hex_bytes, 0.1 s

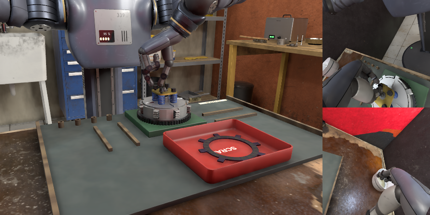R -341 -29 506, 0 100 0, 1 0 -100, 96, tips 15 -12 123, 21 106 124, 4 106 125, -13 107 122, -28 104 102. L -12 154 678, 1 100 0, 99 -1 -10, 2, tips 16 -35 123, 16 -58 125, 7 -45 63, -10 -43 56, -22 -42 50. Camera 268, 1 31 95, 100 -2 0

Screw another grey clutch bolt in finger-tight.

7FF8008008008008000008008008008008008008008008008008008008008008008037FD8048068025AEFB3800800800800800800800800800800800800800800800
